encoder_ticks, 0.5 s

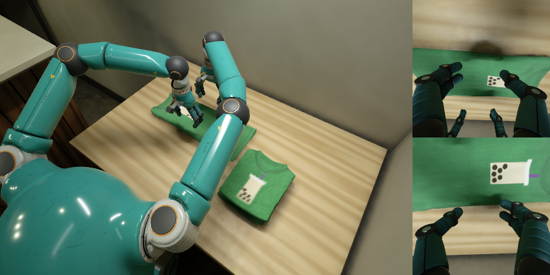R joints 133 42 -83 48 106 -100 -39, 652 -114 891, -8 3 -100, 25 97 1, 67, tips 0 -43 145, 12 41 146, -12 42 147. L joints 152 33 -100 81 -61 77 148, 516 -76 892, 8 -3 -100, 26 97 -1, 67, tips 0 43 145, 12 -42 147, -12 -42 146. Torso joints 295. Base. Camera -52 -389 1578, 58 24 -78, 37 -93 -2
3566,2522,1108,2597,3254,909,1609,67,0,-43,145,12,41,146,-12,42,147,3780,2423,911,2969,1354,2921,3735,67,0,43,145,12,-42,147,-12,-42,146,295,0,0,2048

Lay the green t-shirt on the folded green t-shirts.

3515,2540,1116,2664,3235,962,1645,68,0,-43,145,12,42,146,-12,42,147,3736,2408,892,2976,1323,2872,3744,68,0,43,145,12,-42,147,-12,-42,146,295,0,0,2048
